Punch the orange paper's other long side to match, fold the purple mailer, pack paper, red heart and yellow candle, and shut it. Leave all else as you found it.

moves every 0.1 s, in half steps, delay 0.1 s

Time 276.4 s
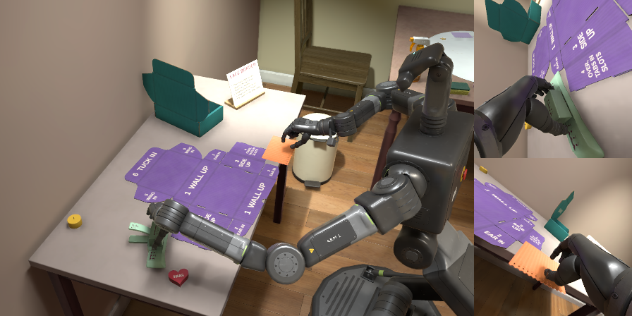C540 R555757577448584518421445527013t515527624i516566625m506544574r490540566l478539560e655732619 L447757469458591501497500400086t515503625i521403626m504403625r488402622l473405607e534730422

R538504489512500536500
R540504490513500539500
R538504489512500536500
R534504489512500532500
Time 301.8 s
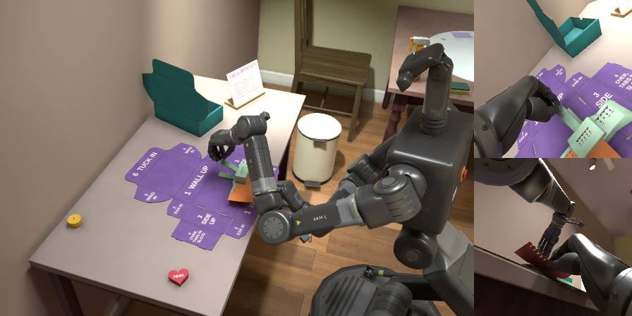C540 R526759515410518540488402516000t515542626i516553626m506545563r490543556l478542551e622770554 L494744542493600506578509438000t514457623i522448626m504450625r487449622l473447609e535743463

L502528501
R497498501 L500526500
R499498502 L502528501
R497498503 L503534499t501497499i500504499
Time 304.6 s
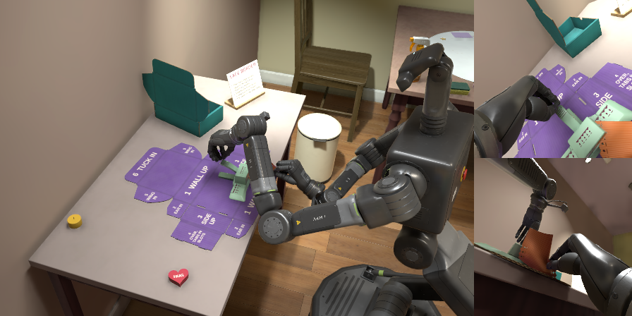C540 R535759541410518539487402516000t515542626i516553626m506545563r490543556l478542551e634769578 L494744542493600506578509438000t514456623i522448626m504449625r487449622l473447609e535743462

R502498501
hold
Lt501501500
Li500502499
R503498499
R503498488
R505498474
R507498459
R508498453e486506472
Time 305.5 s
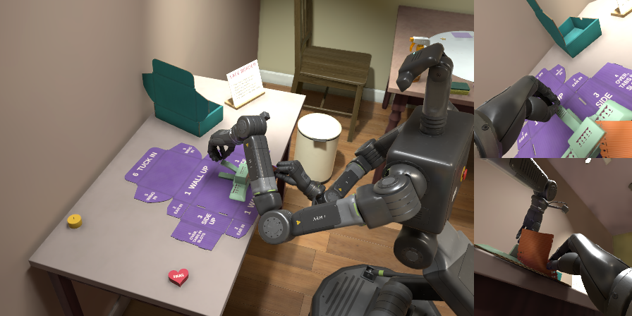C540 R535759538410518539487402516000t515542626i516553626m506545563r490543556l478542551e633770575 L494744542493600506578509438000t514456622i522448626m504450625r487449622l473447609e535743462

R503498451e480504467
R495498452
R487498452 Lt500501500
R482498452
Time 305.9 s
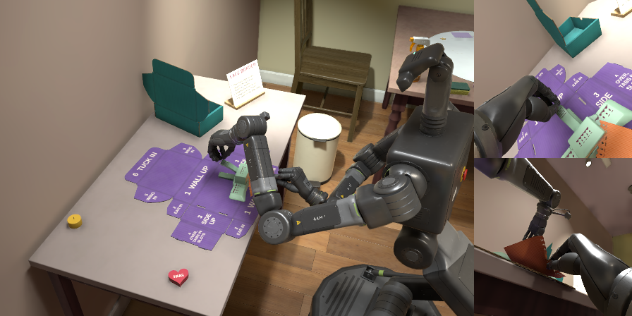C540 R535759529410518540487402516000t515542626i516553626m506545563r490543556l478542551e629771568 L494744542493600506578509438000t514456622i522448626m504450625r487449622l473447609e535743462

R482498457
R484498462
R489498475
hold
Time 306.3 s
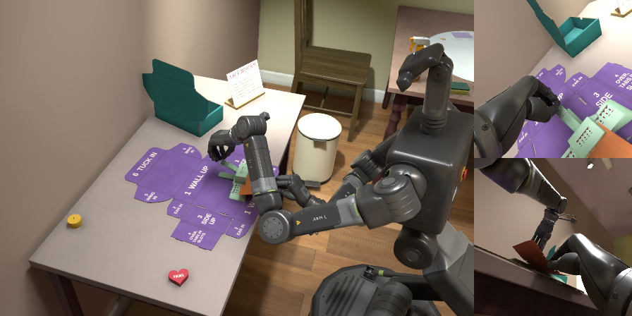C540 R532759521410518540487402516000t515542626i516553626m506545563r490543556l478542551e626771561 L494744542493600506578509438000t514457622i522448626m504450625r487449622l473447609e535743462

R501498498
hold
hold
R503498497505504498500
R503498493510512498500
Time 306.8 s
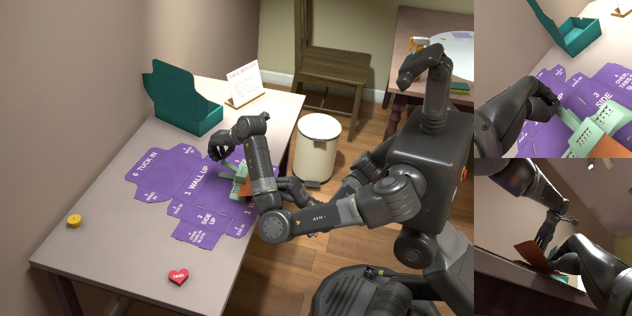C540 R531759520410518540487402516000t515542626i516553626m506545563r490543556l478542551e626771560 L494744542493600506578509438000t514457622i522448626m504450625r487449622l473447609e535743462

R504500491517518497500
R505500494520518496500
R508500510518512495500
R511498525512506497500
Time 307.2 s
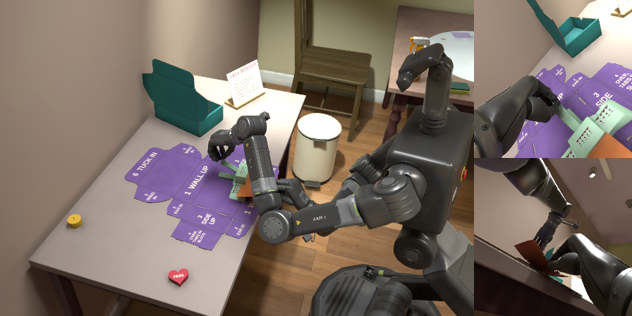C540 R532759519415516550486401507000t514542626i516553626m506545563r490543556l478542551e625772557 L494744542493600506578509438000t514457622i522448626m504450625r487449622l473447609e535743462

R512498536507502499500e509496539
R513498539507500499500
R513498534 Lt501500500
R511498529505500498500
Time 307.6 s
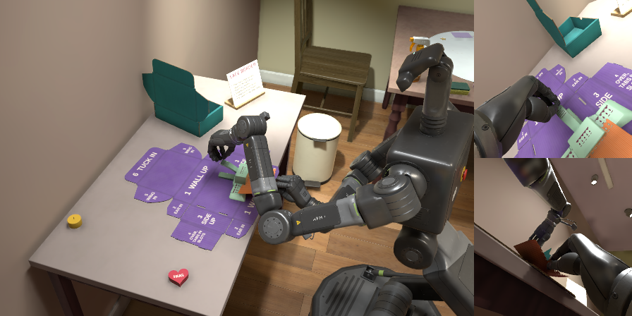C540 R534759526416514553484401501000t514542626i516553626m506545563r490543556l478542551e627771564 L494744542493600506578509438000t514457622i522448626m504450625r487449622l473447609e535743462

R508496517
R505498509
hold
hold
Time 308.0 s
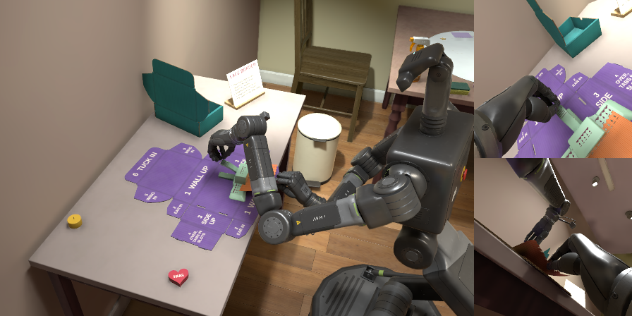C540 R535759529416514553484401500000t515542626i516553626m506545563r490543556l478542551e628771566 L494744542493600506578509438000t514456622i522448626m504450625r487449622l473447609e535743462

hold
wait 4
R503498512
R505498527502502501500
R507498538503504499500
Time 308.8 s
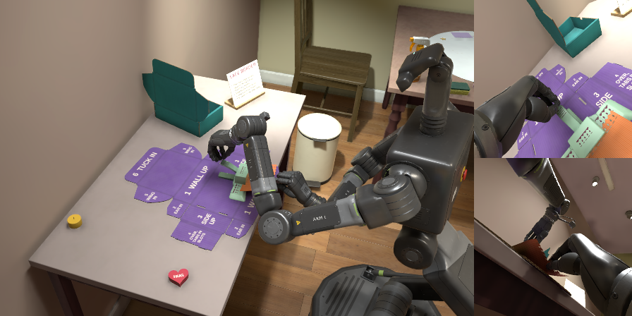C540 R535760531416514553484401500000t515542626i516554626m506545563r490543556l478542551e629771568 L494744542493600506578509438000t514456622i522448626m504450625r487449622l473447609e535743462

R508498541503506499500
R506498540503506499500
R504498535
R500498529
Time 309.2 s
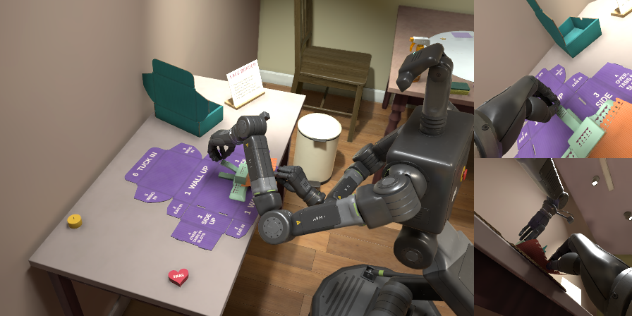C540 R536760538418513556483401498000t515542626i516554626m506545563r490543556l478542551e631770572 L494744542493600506578509438000t514456622i522448626m504450625r487449622l473447609e535743462

R496496523500502500500
R498498514
hold
hold
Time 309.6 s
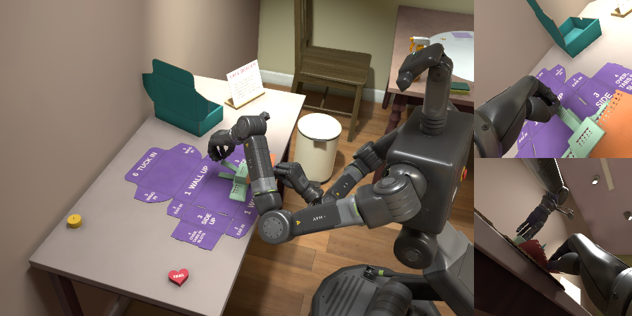C540 R535759541419513557483401498000t515542626i516553626m506545563r490543556l478542551e631770574 L494744542493600506578509438000t514456622i522448626m504450625r487449622l473447609e535743462

hold
hold
hold
hold
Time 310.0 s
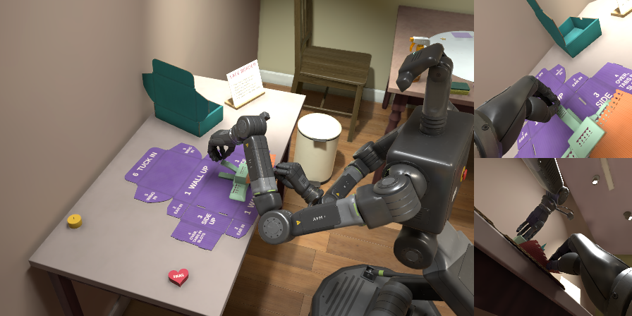C540 R535760541419513557483401498000t515542626i516553626m506545563r490543556l478542551e631770574 L494744542493600506578509438000t514456622i522448626m504450625r487449622l473447609e535743462

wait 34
R501496498499508502500
R499496497499514502500
R495498496500516500500 Lt500501500
R495498498500514500500e482498477
hold
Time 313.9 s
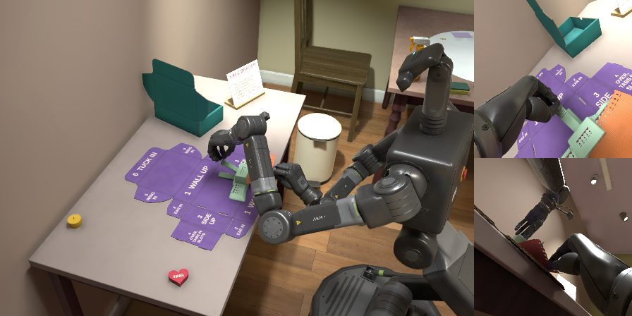C540 R534760541423513563483401500000t515542626i516553626m506545563r490543556l478542551e629771569 L494744542493600506578509438000t514457622i522448626m504450625r487449622l473447609e535743462

hold
Lt500500501
hold
hold
R502498501500504500500
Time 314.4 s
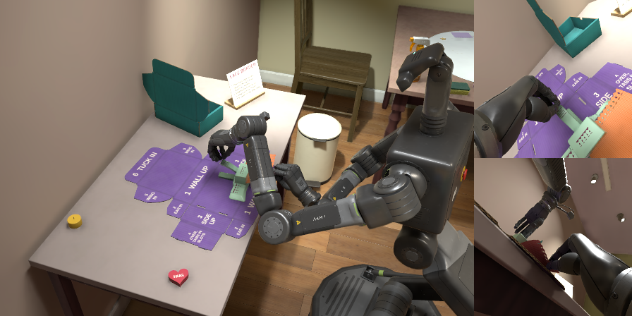C540 R534760541425513565483401501000t515542626i516553626m506545563r490543556l478542551e628770568 L494744542493600506578509438000t514456623i522448626m504450625r487449622l473447609e535743462

R501498498500508500500
R499498497500510500500
R499496497500508500500
hold
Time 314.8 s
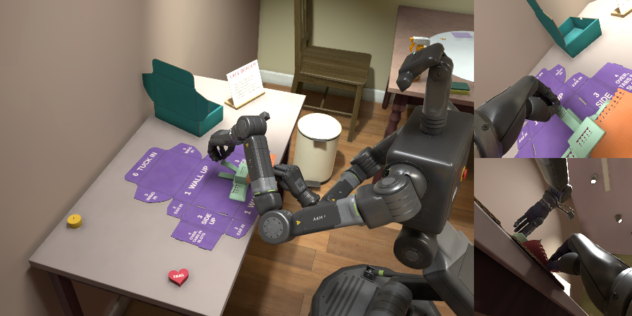C540 R534759540428513569483401501000t515542626i516553626m506545563r490543556l478542551e627771565 L494744542493600506578509438000t514456623i522448626m504450625r487449622l473447609e535743462

R502498501500502500500
hold
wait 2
L503508499500498500500
L503518499500496500500
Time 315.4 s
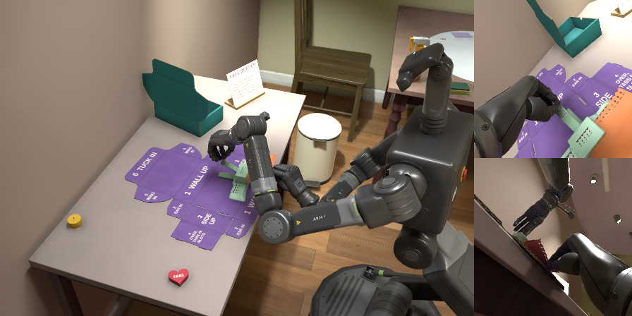C540 R534760541429513569483401501000t515542626i516553626m506545563r490543556l478542551e627771565 L494744542493600506578509438000t514456623i522448626m504450625r487449622l473447609e535743462

R499498502 L503526499
L500526500
R497496503 L500528500m500501500
L502534501t501498499i499503499
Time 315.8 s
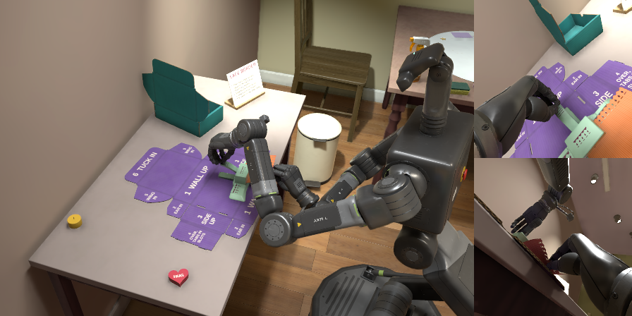C540 R533760541429513569483401501000t515542626i516553626m506545563r490543556l478542551e626770565 L493748542492600506579510439000t514456622i522448626m504449625r487449622l473447609e536745461

L502536501t501496499i499505498m500503499
L502546501
L502550501i499505498
R499500502 L502556501t502497500
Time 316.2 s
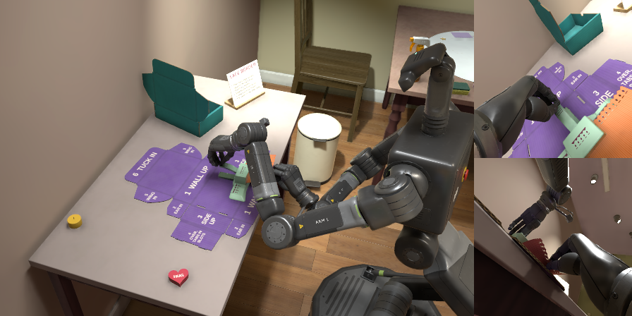C540 R533759541429513569483401501000t515542626i516553626m506545563r490543556l478542551e626770565 L493751542492599507579511439000t514453621i522448626m503449625r487449622l473447609e538747460

R502498501 Lt502498500i498507498
L504520500
R504500500 L504502500t502501501r500502500l500501500
R504498500 L504482500i499510496r500504500l500504500
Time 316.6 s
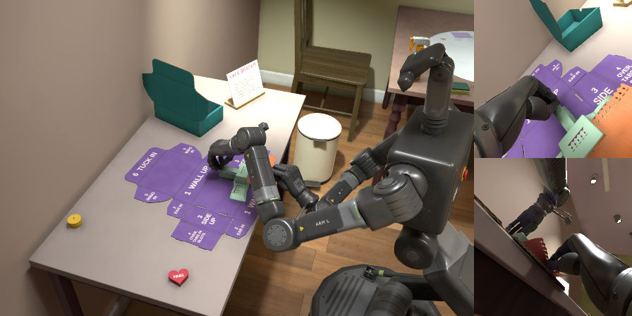C540 R533759541429513569483401501000t515542626i516553626m506545563r490543556l478542551e626770565 L493754542492599507579511439000t514451621i522447627m503448626r487449622l473447609e538748460

R504498500 L505462498
L508454497t502499500i499507497r500499499l500499500
L505458498
L503468499
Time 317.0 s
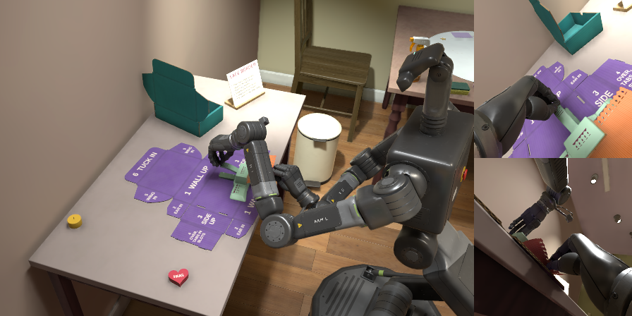C540 R534759541429513569483401501000t515542626i516553626m506545563r490543556l478542551e627771565 L494747542493600506579509439000t514453622i522448626m503449626r487451621l472449609e536744462

L502480501
L504488500
hold
hold
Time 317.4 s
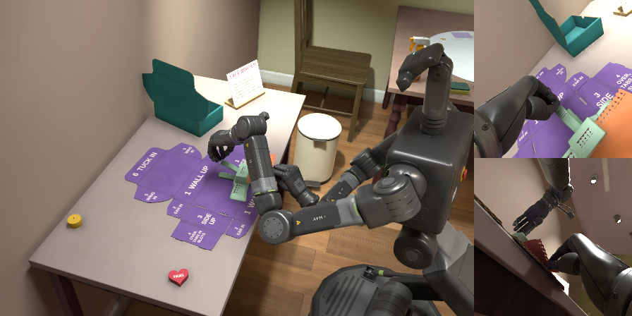C540 R534759541429513569483401501000t515542626i516553626m506545563r490543556l478542551e627771565 L494744542493600506579509439000t514454622i522448626m503449626r487449621l472447609e535743463

Lt502501501i499504499m501502499
R510498498 L504498500499502502500t501506501i500499500m500497500r500496502l499496501
R525498494 L506498501498506504500t501524504i502481503m499484502r499481504l497483503
R540496490 L510500498496514505500t501543503i501463502m499464503r499461502l498463500
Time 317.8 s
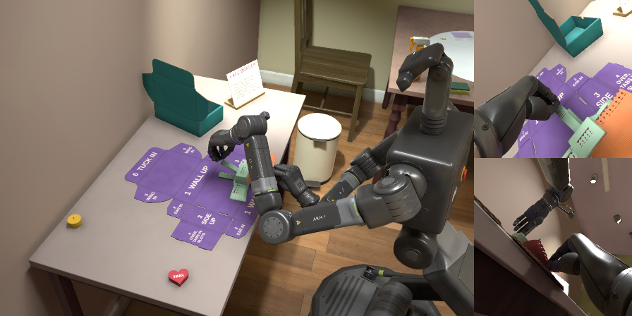C540 R535759540429513569483401501000t515542626i516553626m506545563r490543556l478542551e628771565 L494744542492600505578510438000t514460624i522445627m503445626r487444623l471442611e535743462

R552492486 L514500498495520506500t500545500i500461500m500463500r500460499l501461496
R559474492 L518500495494524508500t500531498i498475498r501473497
R564450505 L518500495496526509500t500514498i498486497m501485497r501486497l502487495
R560446538499500502500e532494556 L518500495496528509500i499494498m501491498l501495498
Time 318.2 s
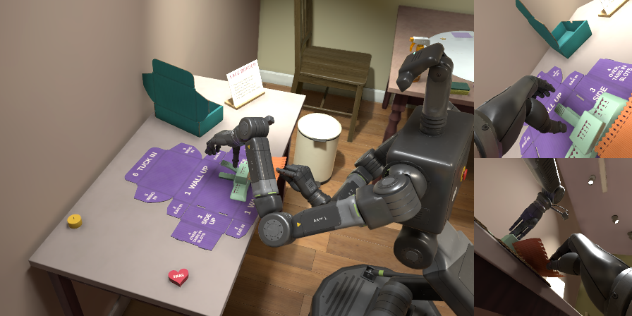C540 R545755539429514569483402501000t515542626i516553626m506545563r490543556l478542551e633773568 L496744541488599503567511427081t514503624i522406627m503408626r487405622l472404607e535743459

R552466579500500504500e542486581 L517502497496528509500
R543492609500500504500e556478595 L519500498495528511500
R539504623500500504500e566474596 L517502497493526510500
R538502620e567466590 L518500495493526510500
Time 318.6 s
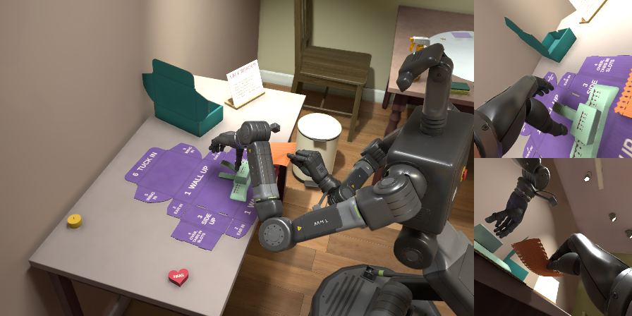C540 R554752556428512569485401502000t515542626i516553626m506545563r490543556l478542551e643770584 L499744540482598503552512416087t515504624i521403625m504402625r487402622l472402605e535744456

R538502618500500504500e569460584 L518500495494528508500
R538504620e572456579 L519500493496528509500
R538506620500500504500e573452571 L516502494496526509500
R538506620e571448565 L518502495496526509500
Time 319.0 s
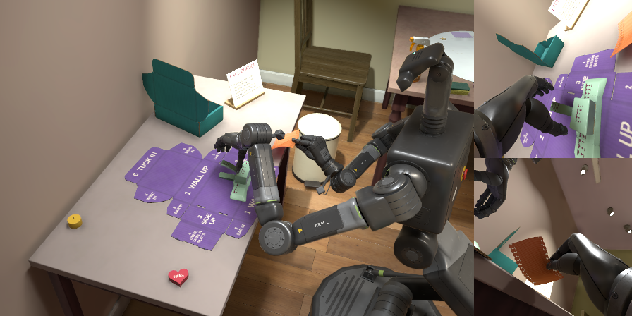C540 R561753579428511568487401502000t515542626i516553626m506545563r490543556l478542551e657761600 L502745539476597503535512407087t515504624i521403625m504402625r487402622l472402605e535744452

R538504620498500504500e568446557 L518500495494526508500
R538504620498500504500e567446550 L517500492493528510500
R538504620e563446544 L516500494495528511500
R534502603501500503500e553452533 L516500494496528509500
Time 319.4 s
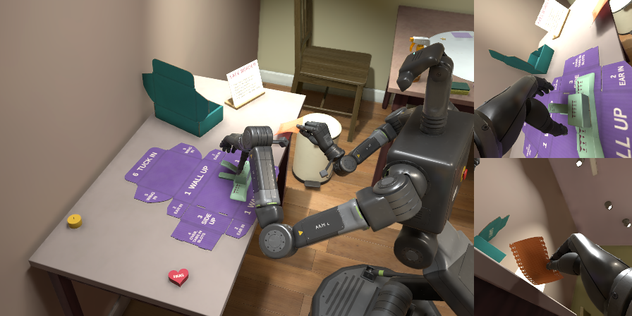C540 R567754602427510568489401502000t515542626i516553626m506545563r490543556l478542551e669751610 L504745538470595504517510402087t515504624i521403625m504402625r487402622l472402605e534743449

R527502580e538464522 L517502492496526509500
R517500549499500502500e523478513 L517500492494526508500
R508500521 L517502492494526508500
L516500494494528508500
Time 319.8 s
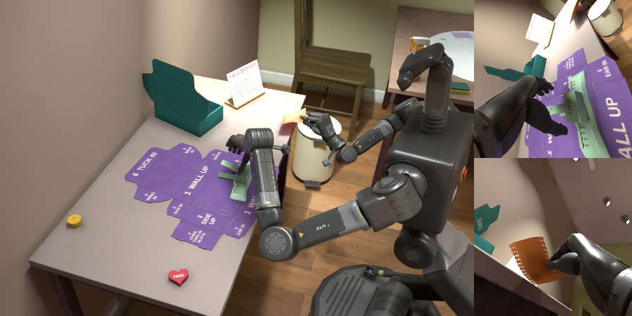C540 R571754614427509567490401502000t515542626i516553626m506545563r490543556l478542551e675746613 L507746537466594506500507400087t515504624i521403625m504402625r487402622l472402605e534743446

L517500492495528511500
L517500492495528511500
L517502492496526509500
L514502493497524507500
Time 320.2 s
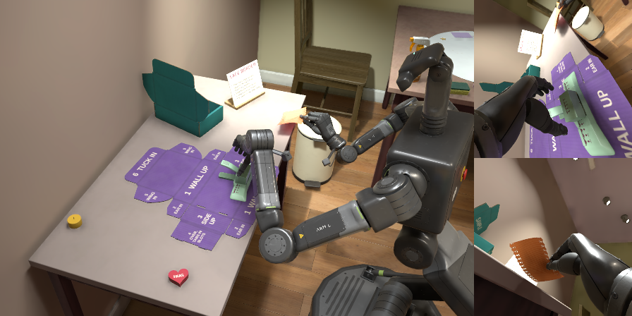C540 R571754614427509568490401502000t515542626i516553626m506545563r490543556l478542551e675746613 L510746536461592510481502402087t515504624i521403625m504402625r487402622l472402605e534742444

L511500494497518507500
L508500497496512505500
L503498497
L501498498500502500500
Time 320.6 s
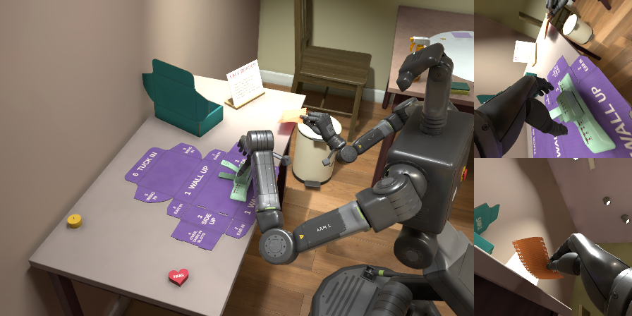C540 R571754614427509568490401502000t515542626i516553626m506545563r490543556l478542551e675746613 L511747536459591511472499404087t515504624i521403625m504402625r487402622l472402605e534741443

hold
hold
hold
hold
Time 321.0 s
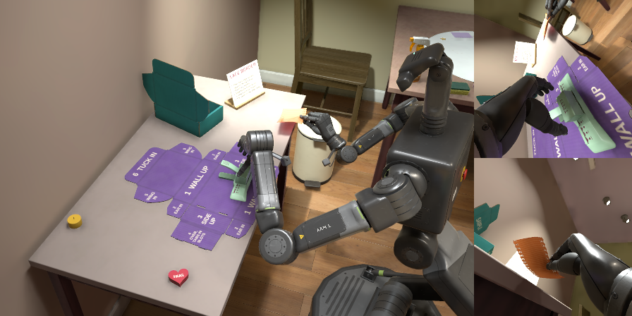C540 R571754614427509568490401502000t515542626i516553626m506545563r490543556l478542551e675746613 L511747536459590512472500404087t515504624i521403625m504402625r487402622l472402605e534741443

hold
hold
hold
hold
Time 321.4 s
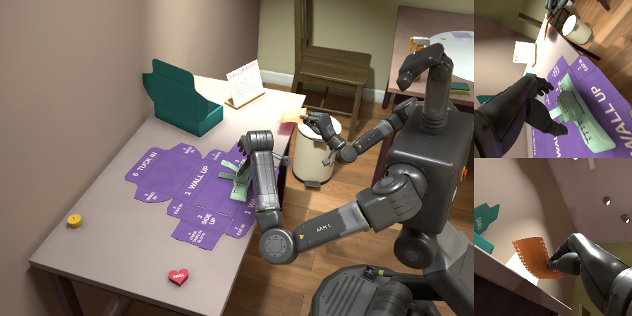C540 R571754614427509568490401502000t515542626i516553626m506545563r490543556l478542551e675746613 L511747536459590512472500404087t515504624i521403625m504402625r487402622l472402605e534741443

hold
hold
hold
hold
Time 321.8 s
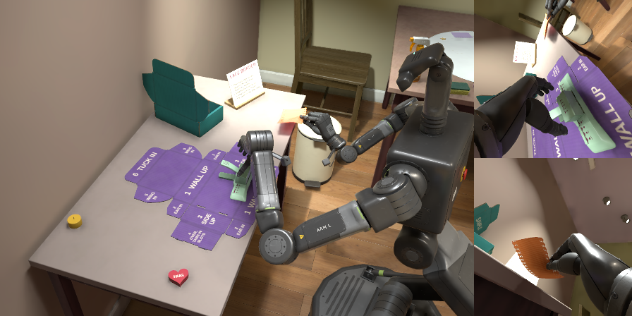C540 R571754614427509568490401502000t515542626i516553626m506545563r490543556l478542551e675746613 L511747536459591512472500404087t515504624i521403625m504402625r487402622l472402605e534741443

hold
hold
hold
hold
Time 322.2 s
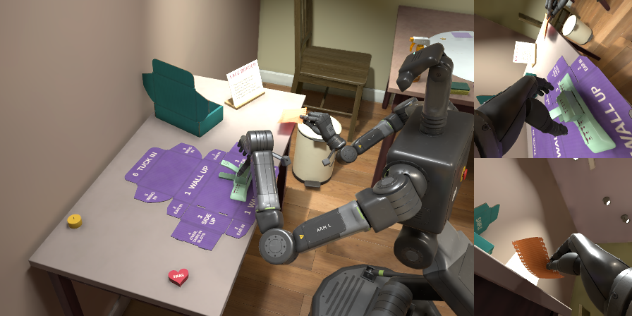C540 R571754614427509568490401502000t515542626i516553626m506545563r490543556l478542551e675746613 L511747536459590512472500404087t515504624i521403625m504402625r487402622l472402605e534741443

hold
hold
R500500500502500501500 L501500498
R500512500505502502500 L501510498
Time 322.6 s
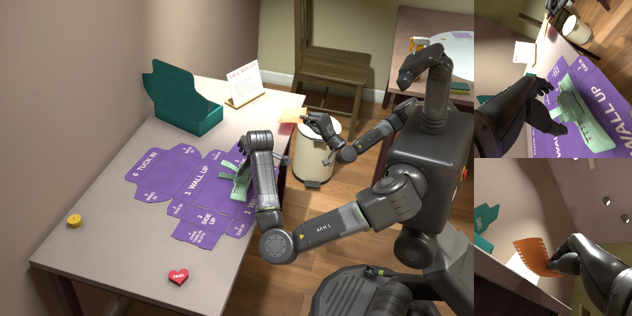C540 R571754614427509568490401502000t515542626i516553626m506545563r490543556l478542551e675746613 L511747536459590512472500404087t515504624i521403625m504402625r487402622l472402605e534742443

R500528500511504505500 L502522496
R499542502516508507500 L502534496
R498550504518510508500 L501538498
R497550501517508510500 L500538500
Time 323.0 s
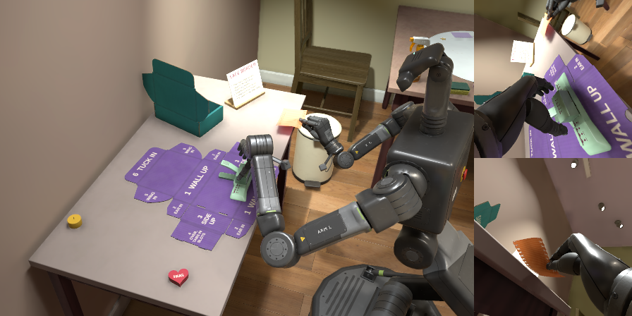C540 R570761615430499571494400493000t515542626i516553626m506545563r490543556l478542551e671751610 L511752535459590512472500404087t515504624i521403625m504402625r487402622l472402605e535744441

R498540499515506507500 L501532498
R501524498509504504500 L501520498
hold
hold
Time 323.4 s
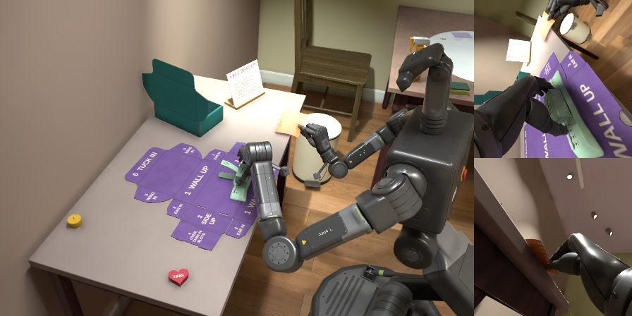C540 R570767615432492573497401487000t515542626i516553626m506545563r490543556l478542551e667755607 L511757535459591512472500404087t515504624i521403625m504402625r487402622l472402605e537746440

hold
hold
Lt500498500i500502500m500503500r500502500l500502501
Rt500509497i501494498m500500502r500499502l500499501 Lt500492500i500508500m500508500r500508500l500506503
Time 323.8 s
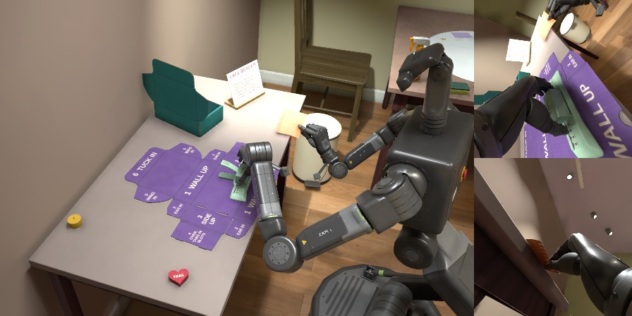C540 R570767615432492573497401487000t515542626i516553626m506545563r490543556l478542551e667755607 L511757535459591512472500404086t515504624i521403625m504403625r487402622l472402606e537746440

Rt499493500i499505500m500499505r501496504l501497503 Lt500488500i500512500m500513500r500512500l500510504
Rt500491498i498514500m500500507r500498508l501498507 Lt500489500i500512500m500512500r500512500l500510503
Rt500487498i498518501m500498508r500499505l501499505 Lt500497500i500501500m500501500r500506500
Rt500489498i498516499m500499507r500500503l500500503 Lt501486500i500506500m500502500r500504500l500504500
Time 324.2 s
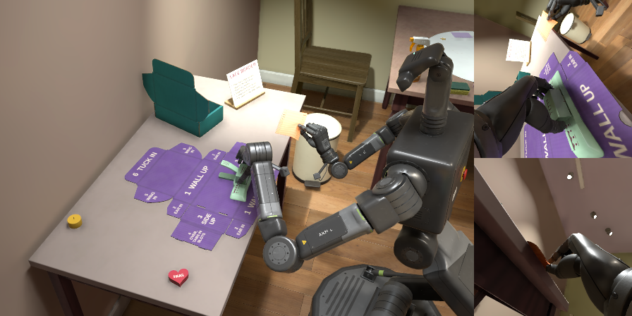C540 R570767615432492573497401487004t515534625i515562627m506544570r490540562l479539556e667755607 L511757536459591512472500404067t515495624i521413625m504413625r487415622l472413610e537746440

Ri500505499m500499504r500500502l500500502 Lt502470497i499513499m500506499
Rt500497500i500499499r500500502 Lt503460493i499520498m500510499
Rr500500502 Lt502463493i499521498m500511499
Rr500500502l501500501 Lt502462492i499524497m500514498r500503500l500503500
Rt500501500i500499500l501500501 Lt502464492
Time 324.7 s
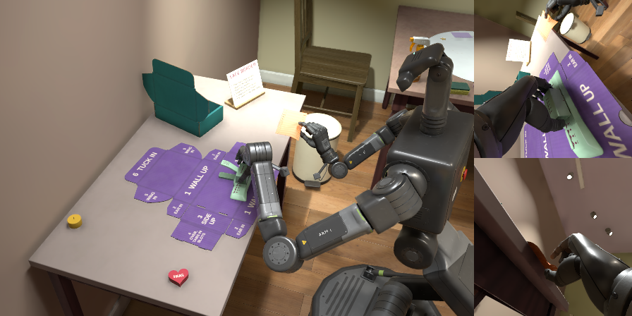C540 R570767615432492573497401487013t515527624i515567626m506543574r490540566l479539559e667755607 L511757535459590512472500404063t515491625i521413625m504413625r487418622l472418609e537746440

Lt502465493i500523498
Lt502468494i500521498m500513498
Lt502471496i500518499m501512499
Lt501474496i500516499m500511499
Lt501477497i500515499m500510499
Lt500478497
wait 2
R518498495t500495500i500505500 L501484498t501477497
R534494489t500489500i500510500 L500470496
R543482487494498493500t500484500i500515500 L486454483500498500500
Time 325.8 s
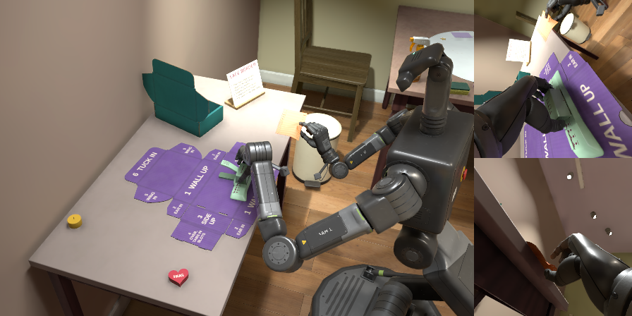C540 R573767614432492573497401487019t515523624i515571626m506543574r490540566l479539559e670755607 L511755535459591512472500404064t515492624i522413625m504413625r487419622l472418609e536745440

R541464488488496483500t500482500i500517500e551456528 L469450466500496500500
R528448491481494474500t500482500i500518500 L450460446500494500500
R518438495476492470500t500481500i500518500 L439478435500494500500
R511436496475490467500t500483499i500516498 L431494429500492500500
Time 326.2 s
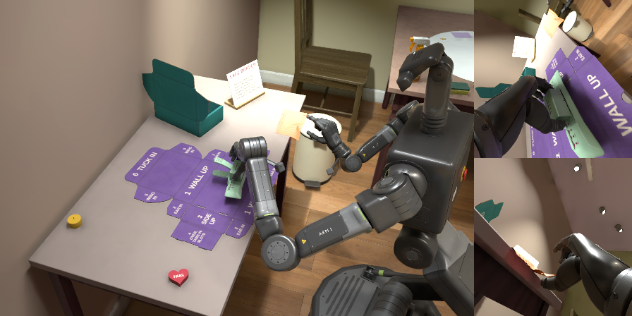C540 R579759612430511570483402498052t515501625i515594626m506543574r490540566l479539559e680745613 L503749527459591510475500403064t515492624i522413625m504413625r487419622l472418609e535741435

R507436494475490467500t500486499i500512498 L429498428500492500500
R491444485475490467500 L429498428500492500500t499476497i499515499r501500500
R473456477474492466500 L431498429499492502500
R447474461474494466500e457492513 L431500429499492502500
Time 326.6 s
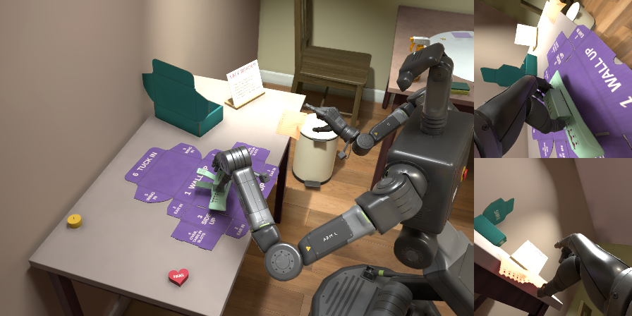C540 R577750610431537562461409512070t515488623i515603625m506543574r490540566l479539559e686734617 L489749513459591508480500402064t515492624i521413625m504413625r488419622l472418609e536738427

R428488450474496466500e422514508 L431498429499492502500
R415498441474496466500e395526503 L429498428500492500500
R410498442474496466500e384524498 L431496429500492500500
R412498442474496466500e376516492 L432498427502492501500
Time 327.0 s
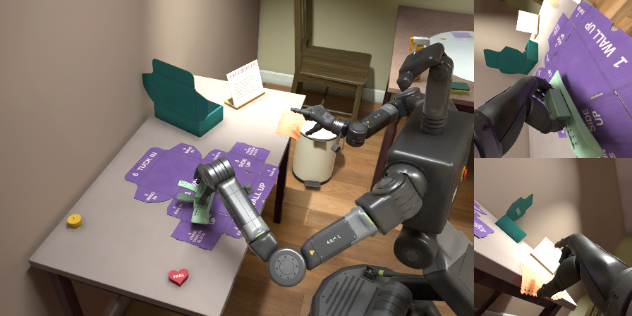C540 R562750600441562552442423525071t515488623i515604624m506543574r490540566l479539559e668738618 L476750500459591506485500401064t515492624i521413625m504413625r488418622l472418609e536735421

R412500442474496466500e374506487 L432496427501492503500
R414500443472496465500e373498480 L434498428499492502500
R412500442472496465500e374492473 L433496430499492502500
R412500442472496465500e377486466 L433496430500492500500
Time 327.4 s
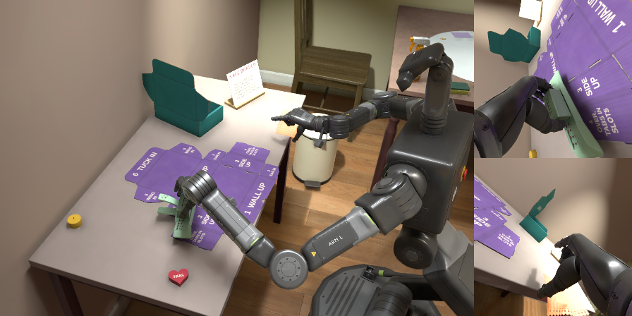C540 R546751588456581538425443535071t515488623i515604624m506543574r490540566l479539559e644738614 L462750486458591504490500401064t515492624i521413625m504413625r488418622l472418609e536732419

R412500442474494466500e383482458 L430496431500492500500
R411498444474494466500e386476451 L431496429499492502500
R413500445474496466500e391474444 L436500434499492502500
R413500445473496468500e395470437 L447508443499494502500
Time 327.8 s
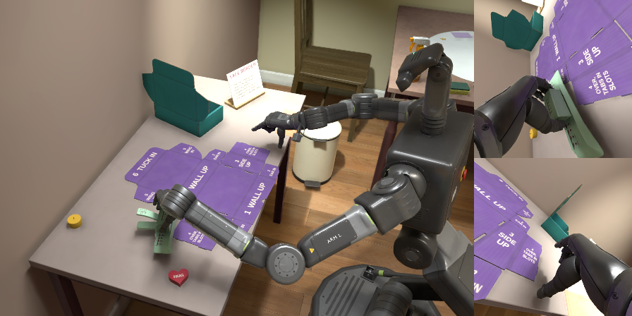C540 R529752577476595522414469540071t515488623i515604624m506543574r490540566l479539559e622734605 L449751472458591502495500400064t515492624i521413625m504413625r488418622l472418609e533728421

R411500444473496468500e399466428 L460518458
R412502447473496468500e405462419 L479524478499498502500
R414502448475496469500e408456412 L493522490
R430502455478498475500e426458420 L503518499
